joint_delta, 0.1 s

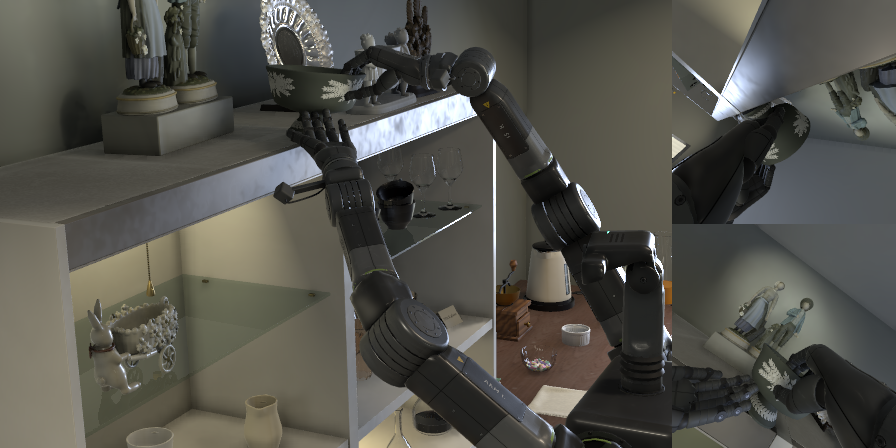R joints 147 7 -79 25 -100 61 -165, 546 -126 1764, 78 13 -61, 60 10 80, 0, tips 19 44 123, 22 63 123, 9 55 125, -12 59 120, -28 70 109. L joints 132 16 -94 61 -50 -7 -7, 552 -20 1766, 23 -27 94, -60 71 35, 17, tips 56 -104 74, 23 -129 111, 5 -143 114, -13 -125 113, -37 -118 92. Torso joints 384. Camera -378 1616 2008, 47 -85 -24, -88 -47 -4

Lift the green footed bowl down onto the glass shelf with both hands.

R506491503482503498488500t498524488i499494498m497486492r500498500l500498500 L506496499494504501502498t500500500i500502502m499504503r500503502l500500500
